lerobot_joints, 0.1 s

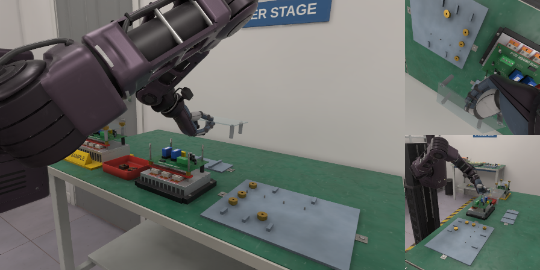R joints 124 19 -128 121 54 -75 -55, 543 -85 186, 97 -25 1, 1 0 -100, 0, tips 13 33 104, 20 44 104, 6 44 104, -9 36 47, -18 35 43. Torso joints 565. Base. Camera -59 -476 324, 80 55 -24, 57 -82 2
{"j1.pos": 124.3, "j2.pos": 19.0, "j3.pos": -128.3, "j4.pos": 121.2, "j5.pos": 53.8, "j6.pos": -75.5, "j7.pos": -55.2, "grip.pos": 0, "thumb_x.pos": 13.2, "thumb_y.pos": 33.1, "thumb_z.pos": 104.1, "index_x.pos": 20.1, "index_y.pos": 43.8, "index_z.pos": 104.5, "middle_x.pos": 5.8, "middle_y.pos": 43.6, "middle_z.pos": 104.1, "ring_x.pos": -8.9, "ring_y.pos": 35.9, "ring_z.pos": 46.8, "little_x.pos": -18.3, "little_y.pos": 34.9, "little_z.pos": 43.0, "t1.pos": 564.9, "forward.pos": 0.0, "left.pos": 0.0, "turn_left.pos": 0.0}

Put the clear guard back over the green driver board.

{"j1.pos": 130.0, "j2.pos": 9.5, "j3.pos": -129.5, "j4.pos": 127.6, "j5.pos": 59.8, "j6.pos": -76.6, "j7.pos": -43.1, "grip.pos": 0, "thumb_x.pos": 15.2, "thumb_y.pos": 52.1, "thumb_z.pos": 96.1, "index_x.pos": 17.5, "index_y.pos": 36.0, "index_z.pos": 100.8, "middle_x.pos": 4.8, "middle_y.pos": 37.6, "middle_z.pos": 101.1, "ring_x.pos": -9.0, "ring_y.pos": 36.1, "ring_z.pos": 46.4, "little_x.pos": -17.7, "little_y.pos": 34.1, "little_z.pos": 43.7, "t1.pos": 565.3, "forward.pos": 0.0, "left.pos": 0.0, "turn_left.pos": 0.0}
